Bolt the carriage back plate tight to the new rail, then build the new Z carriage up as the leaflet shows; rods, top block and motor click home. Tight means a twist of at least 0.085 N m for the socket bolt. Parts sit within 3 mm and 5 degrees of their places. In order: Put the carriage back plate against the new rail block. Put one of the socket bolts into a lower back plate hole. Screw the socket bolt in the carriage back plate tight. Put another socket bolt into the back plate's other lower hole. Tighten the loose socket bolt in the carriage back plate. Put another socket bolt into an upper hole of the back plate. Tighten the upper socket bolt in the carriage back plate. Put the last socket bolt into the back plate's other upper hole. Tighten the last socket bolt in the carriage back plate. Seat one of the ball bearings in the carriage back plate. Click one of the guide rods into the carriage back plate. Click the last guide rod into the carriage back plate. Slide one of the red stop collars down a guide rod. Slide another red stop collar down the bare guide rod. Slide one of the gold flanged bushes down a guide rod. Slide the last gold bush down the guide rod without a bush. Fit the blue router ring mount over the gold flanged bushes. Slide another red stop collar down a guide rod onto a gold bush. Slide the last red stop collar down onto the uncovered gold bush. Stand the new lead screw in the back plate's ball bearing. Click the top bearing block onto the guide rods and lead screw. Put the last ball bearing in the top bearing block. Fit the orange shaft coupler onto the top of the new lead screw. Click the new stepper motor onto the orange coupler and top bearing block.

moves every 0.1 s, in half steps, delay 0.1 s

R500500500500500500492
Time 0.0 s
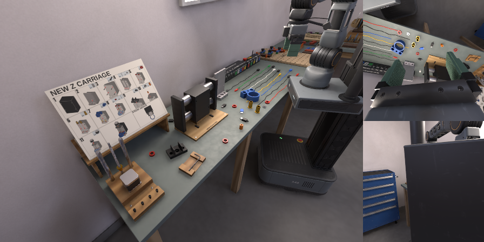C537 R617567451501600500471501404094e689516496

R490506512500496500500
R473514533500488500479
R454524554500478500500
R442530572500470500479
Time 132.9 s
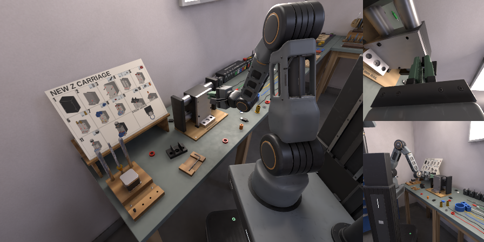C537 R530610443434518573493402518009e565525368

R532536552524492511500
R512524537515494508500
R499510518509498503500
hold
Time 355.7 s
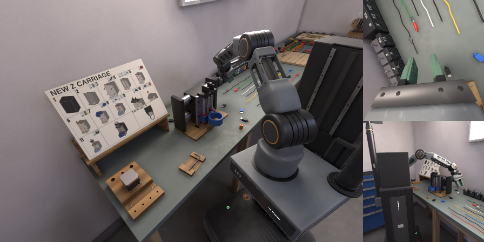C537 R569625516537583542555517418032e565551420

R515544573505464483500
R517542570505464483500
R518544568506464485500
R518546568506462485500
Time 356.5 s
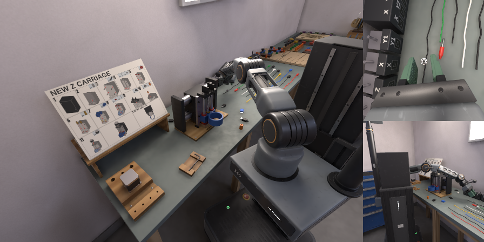C537 R577645544528573563591502458032e570583432

R496524513
R497510505
hold
hold
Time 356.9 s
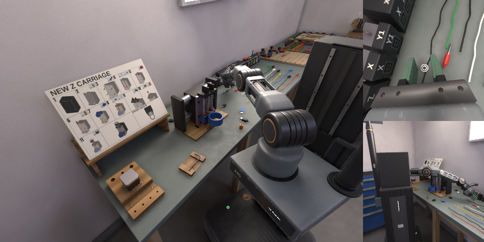C537 R577650546526571566593499464032e570588433

R498514502500498500500
R496528503500498502500
R496536503
R496528503
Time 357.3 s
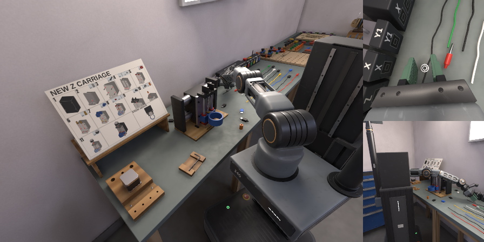C537 R576652546525571566594500465032e570591433

R498518500
hold
hold
hold
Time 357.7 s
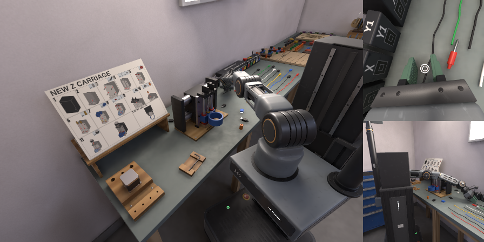C537 R576656547525571566594500465032e570595433

R500500500500500500497
R500500500500500500496
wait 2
R500500500500500500497
hold
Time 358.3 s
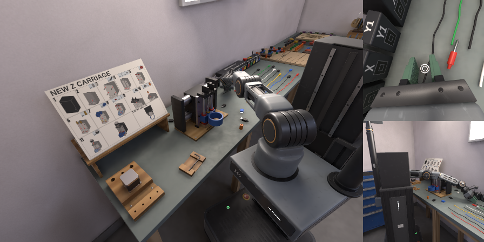C537 R576657547525571566594500465025e570596433

R500500500500500500497
hold
R500500500500500500497
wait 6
R502500500
hold
hold
hold
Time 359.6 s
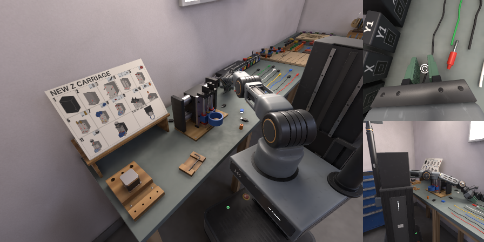C537 R576657547524571566594500465021e570596433

R497472496
R492444489
R484420472500502500500
R475418455500504500500
